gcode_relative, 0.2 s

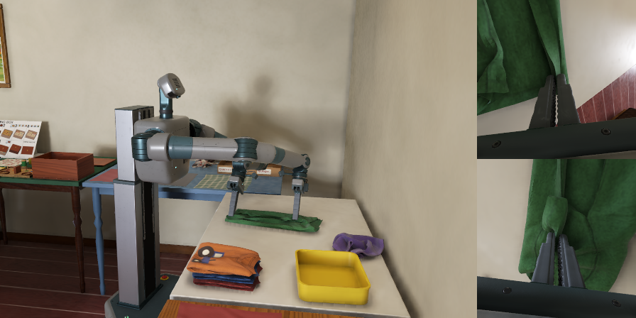R 697 -11 818, 1 -42 -91, -3 91 -42, 6. L 405 -47 809, 2 -57 -82, 2 -82 57, 4. Base. Camera 941 -1720 1472, -28 93 -22, 96 29 2

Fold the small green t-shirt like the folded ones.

T1 G91 G1 X0.2 Y1.4 Z0.0 A0.0 B0.0 C0.0 S6.5
T2 G91 G1 X0.3 Y0.0 Z0.1 A0.0 B0.0 C0.0 S0.0
